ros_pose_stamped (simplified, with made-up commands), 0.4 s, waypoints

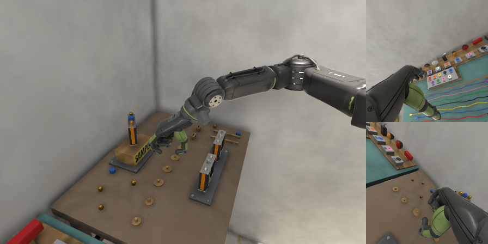R 500 -342 133, -1 7 -100, 99 11 0, 23, tips 17 21 106, 17 73 108, 7 43 74, -10 40 66, -22 39 59. L 512 320 382, 0 0 -100, -100 0 0, 96, tips 15 12 123, 21 -106 124, 4 -106 125, -13 -107 122, -28 -104 102. Base. Camera 401 137 547, 11 -85 -52, -99 -14 3
right_pose: {position: {x: 0.4998, y: -0.3421, z: 0.1331}, orientation: {x: -0.666, y: -0.745, z: -0.025, w: 0.027}}
right_gripper: {position: 0.0226}
right_thumb: {thumb_x: 0.0167, thumb_y: 0.0206, thumb_z: 0.1063}
right_index: {index_x: 0.0168, index_y: 0.0731, index_z: 0.1081}
right_middle: {middle_x: 0.0066, middle_y: 0.0434, middle_z: 0.0738}
right_ring: {ring_x: -0.0099, ring_y: 0.0405, ring_z: 0.0662}
right_little: {little_x: -0.0217, little_y: 0.0388, little_z: 0.0593}
left_pose: {position: {x: 0.5124, y: 0.3197, z: 0.3820}, orientation: {x: 0.707, y: -0.707, z: -0.001, w: 0.001}}
left_gripper: {position: 0.0960}
left_thumb: {thumb_x: 0.0150, thumb_y: 0.0120, thumb_z: 0.1231}
left_index: {index_x: 0.0211, index_y: -0.1056, index_z: 0.1242}
left_middle: {middle_x: 0.0040, middle_y: -0.1062, middle_z: 0.1253}
left_ring: {ring_x: -0.0125, ring_y: -0.1069, ring_z: 0.1215}
left_little: {little_x: -0.0281, little_y: -0.1044, little_z: 0.1022}
base: {forward: 0.0000, left: 0.0000, turn_left: 0.000}

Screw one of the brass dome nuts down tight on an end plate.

right_pose: {position: {x: 0.6008, y: -0.3300, z: 0.0784}, orientation: {x: -0.535, y: -0.845, z: -0.006, w: 0.008}}
right_gripper: {position: 0.0229}
right_thumb: {thumb_x: 0.0167, thumb_y: 0.0207, thumb_z: 0.1062}
right_index: {index_x: 0.0169, index_y: 0.0737, index_z: 0.1080}
right_middle: {middle_x: 0.0066, middle_y: 0.0436, middle_z: 0.0732}
right_ring: {ring_x: -0.0099, ring_y: 0.0405, ring_z: 0.0663}
right_little: {little_x: -0.0214, little_y: 0.0388, little_z: 0.0594}
left_pose: {position: {x: 0.5118, y: 0.3199, z: 0.3820}, orientation: {x: 0.707, y: -0.707, z: 0.000, w: 0.001}}
base: {forward: 0.0000, left: 0.0001, turn_left: 0.000}
